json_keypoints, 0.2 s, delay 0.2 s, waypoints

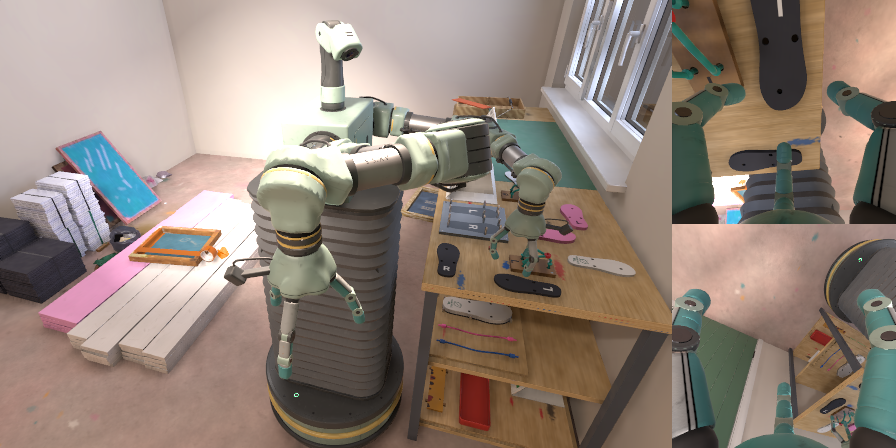R 165 -589 277, 0 0 -100, 0 100 0, 142, tips 0 -82 147, 71 41 147, -71 41 147. L 543 -41 86, -1 0 -100, 38 -93 0, 86, tips 0 54 147, 43 -25 147, -43 -25 147. Base. Camera 342 -974 709, -27 81 -52, 95 30 -3
{"right": {"points": [165.3, -589.1, 396.9, 165.1, -670.0, 276.7, 165.1, -507.9, 277.0], "thumb": [0.0, -81.8, 146.7], "index": [70.7, 40.8, 146.7], "middle": [-70.7, 40.8, 146.7]}, "left": {"points": [543.8, -40.4, 206.0, 563.0, -90.1, 86.0, 522.7, 8.4, 86.0], "thumb": [0.0, 54.2, 146.8], "index": [43.1, -25.0, 146.5], "middle": [-43.1, -24.7, 146.5]}, "base": [0.0, 0.0, 0.000]}

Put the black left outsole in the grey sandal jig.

{"right": {"points": [164.1, -588.2, 396.5, 164.0, -669.2, 276.4, 164.0, -507.1, 276.5]}, "left": {"points": [543.2, -40.2, 196.0, 564.1, -92.7, 76.2, 521.6, 10.9, 75.8], "thumb": [0.0, 53.8, 147.0], "index": [46.8, -27.3, 146.4], "middle": [-46.8, -27.0, 146.4]}, "base": [0.0, -0.2, 0.000]}
